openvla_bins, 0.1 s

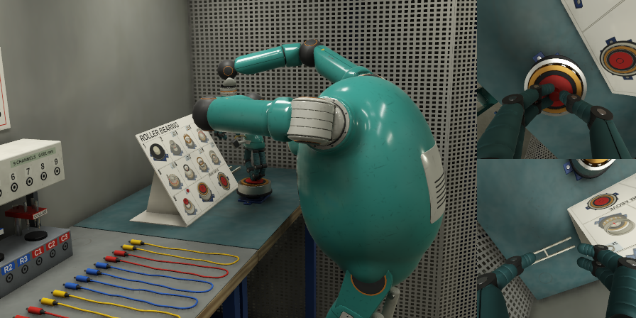R -29 -85 2066, 4 97 24, -70 20 -69, 60, tips 0 -39 138, 12 38 139, -12 38 139. L 51 53 1885, 2 97 24, -51 -19 84, 6, tips 0 12 145, 12 -11 146, -12 -12 147. Base. Camera 577, -3 -97 -24

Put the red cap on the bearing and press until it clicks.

128 128 128 128 128 128 122 128 128 128 128 128 128 128 128 128 128 128 128 128 128 128 0 128 128 128 128 128 128 128 128 128 128 128 128
